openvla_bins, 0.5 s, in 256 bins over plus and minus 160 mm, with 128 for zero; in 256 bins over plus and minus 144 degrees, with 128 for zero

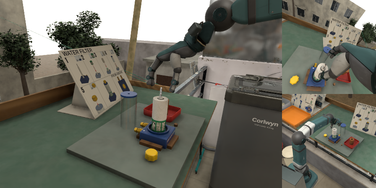R 61 -29 563, -26 96 11, -68 -26 69, 69, tips 15 5 125, 24 89 126, 7 89 125. Base. Camera 351, 4 -95 -32

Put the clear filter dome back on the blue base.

69 97 160 138 118 118 207 128 129 128 128 128 128 128 128 128 128 128 128
